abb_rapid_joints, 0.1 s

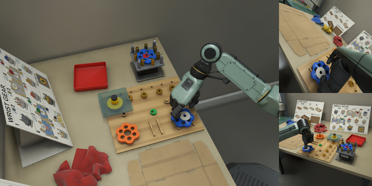R joints 7 -1 110 36 -98 -69, 467 79 874, 0 0 -100, 33 95 0, 30, tips 22 22 129, 22 90 130, 8 53 89, -14 48 80. Torso joints 720. Base. Camera 263 716 1786, 34 -53 -77, -85 -52 -2
MoveAbsJ [6.8,-0.6,109.8,36.3,-98.3,-68.7], vmax, fine, tool0;
g_MoveTo 30.1;
Set_thumb [22.3,22.2,128.7];
Set_index [21.8,90.0,130.3];
Set_middle [7.8,52.8,89.1];
Set_ring [-13.8,48.4,79.6];
Set_torso [720.4];
Set_base [0.0,0.0,0.0];

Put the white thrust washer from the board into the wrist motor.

MoveAbsJ [7.3,-1.4,107.6,36.1,-96.2,-70.9], vmax, fine, tool0;
g_MoveTo 30.4;
Set_thumb [21.5,21.8,128.8];
Set_index [21.7,89.8,130.3];
Set_middle [7.8,52.8,89.0];
Set_ring [-13.8,48.2,79.0];
Set_base [0.1,0.0,0.0];
